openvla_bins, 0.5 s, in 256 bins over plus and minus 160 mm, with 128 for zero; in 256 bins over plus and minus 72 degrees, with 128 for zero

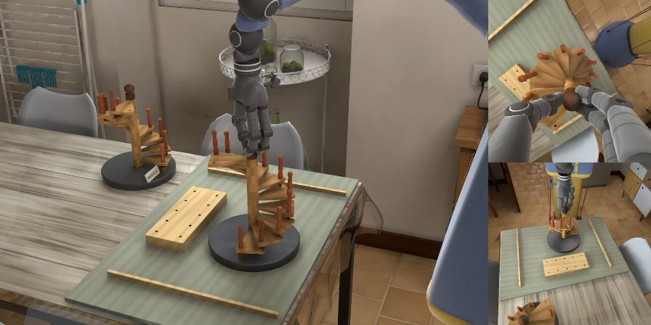R 15 -42 1568, 4 91 41, 46 34 -82, 14, tips 0 -18 176, 15 19 178, -15 17 178. Base. Camera 1735, -3 -89 -46

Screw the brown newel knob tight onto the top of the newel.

131 128 128 130 208 170 0 128 128 128 128 128 128 128 128 128 128 128 128
